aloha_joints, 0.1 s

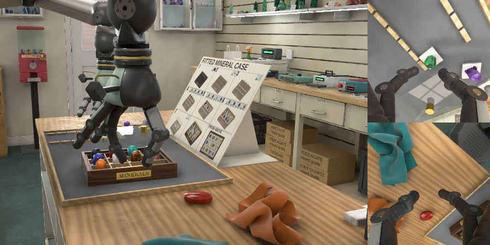R joints 127 67 -126 128 -80 10 19, 406 -339 146, 0 0 -100, -63 77 0, 31, tips 0 -25 145, 23 103 129, 0 24 146, -23 103 129. L joints 109 55 -121 104 -72 12 3, 493 327 82, -6 -7 -100, 69 71 -9, 31, tips 0 25 144, 23 -103 129, 0 -24 147, -23 -103 129. Torso joints 780. Base. Camera 230 -982 345, 37 90 -21, 93 -38 1
[1.902, 0.961, -2.110, 1.815, -1.263, 0.208, 0.052, 0.25, 0.000, 0.025, 0.144, 0.023, -0.103, 0.129, 0.000, -0.024, 0.147, -0.023, -0.103, 0.129, 2.218, 1.162, -2.200, 2.236, -1.403, 0.171, 0.325, 0.25, 0.000, -0.025, 0.145, 0.023, 0.103, 0.129, 0.000, 0.024, 0.146, -0.023, 0.103, 0.129, 0.780, 0.000, 0.000, 0.000]

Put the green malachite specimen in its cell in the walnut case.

[1.887, 0.958, -2.112, 1.809, -1.250, 0.199, 0.051, 0.28, 0.000, 0.028, 0.145, 0.023, -0.102, 0.129, 0.000, -0.026, 0.147, -0.023, -0.103, 0.129, 2.218, 1.161, -2.200, 2.235, -1.403, 0.171, 0.325, 0.25, 0.000, -0.026, 0.145, 0.023, 0.103, 0.129, 0.000, 0.025, 0.147, -0.023, 0.103, 0.129, 0.780, 0.000, 0.000, 0.000]
